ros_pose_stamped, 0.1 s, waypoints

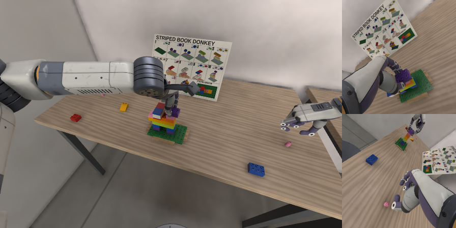R 416 -460 841, 0 0 -100, 35 94 0, 18, tips 17 23 106, 17 70 108, 6 43 74, -10 40 66, -22 39 59. L 503 -17 890, 0 -4 -100, -94 33 -2, 25, tips 15 -25 124, 23 -65 126, 7 -65 125, -10 -43 56, -22 -42 51. Base. Head -2 46. Camera 129 -2 1247, 70 -2 -71, -3 -100 0
right_pose: {position: {x: 0.4165, y: -0.4603, z: 0.8414}, orientation: {x: 0.176, y: 0.984, z: 0.001, w: 0.000}}
right_gripper: {position: 0.0185}
right_thumb: {thumb_x: 0.0172, thumb_y: 0.0232, thumb_z: 0.1062}
right_index: {index_x: 0.0168, index_y: 0.0700, index_z: 0.1080}
right_middle: {middle_x: 0.0060, middle_y: 0.0434, middle_z: 0.0744}
right_ring: {ring_x: -0.0098, ring_y: 0.0400, ring_z: 0.0659}
right_little: {little_x: -0.0216, little_y: 0.0393, little_z: 0.0595}
left_pose: {position: {x: 0.5029, y: -0.0172, z: 0.8897}, orientation: {x: 0.578, y: -0.816, z: 0.017, w: 0.010}}
left_gripper: {position: 0.0254}
left_thumb: {thumb_x: 0.0151, thumb_y: -0.0246, thumb_z: 0.1242}
left_index: {index_x: 0.0233, index_y: -0.0647, index_z: 0.1259}
left_middle: {middle_x: 0.0067, middle_y: -0.0652, middle_z: 0.1249}
left_ring: {ring_x: -0.0104, ring_y: -0.0425, ring_z: 0.0557}
left_little: {little_x: -0.0220, little_y: -0.0419, little_z: 0.0505}
base: {forward: 0.0000, left: 0.0000, turn_left: 0.000}
head: {pan: -0.034, tilt: 0.796}

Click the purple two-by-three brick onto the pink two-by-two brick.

right_pose: {position: {x: 0.4177, y: -0.4604, z: 0.8408}, orientation: {x: 0.174, y: 0.985, z: 0.000, w: -0.003}}
right_gripper: {position: 0.0183}
right_thumb: {thumb_x: 0.0170, thumb_y: 0.0228, thumb_z: 0.1061}
right_index: {index_x: 0.0174, index_y: 0.0699, index_z: 0.1072}
right_middle: {middle_x: 0.0060, middle_y: 0.0434, middle_z: 0.0746}
right_ring: {ring_x: -0.0099, ring_y: 0.0401, ring_z: 0.0653}
right_little: {little_x: -0.0212, little_y: 0.0395, little_z: 0.0591}
left_pose: {position: {x: 0.5028, y: -0.0173, z: 0.8792}, orientation: {x: 0.578, y: -0.816, z: 0.013, w: 0.012}}
left_gripper: {position: 0.0117}
left_thumb: {thumb_x: 0.0189, thumb_y: -0.0562, thumb_z: 0.1126}
left_index: {index_x: 0.0209, index_y: -0.0465, index_z: 0.1198}
left_middle: {middle_x: 0.0054, middle_y: -0.0518, middle_z: 0.1188}
left_ring: {ring_x: -0.0097, ring_y: -0.0420, ring_z: 0.0561}
left_little: {little_x: -0.0213, little_y: -0.0411, little_z: 0.0509}
base: {forward: 0.0000, left: -0.0002, turn_left: 0.000}
head: {pan: -0.040, tilt: 0.795}
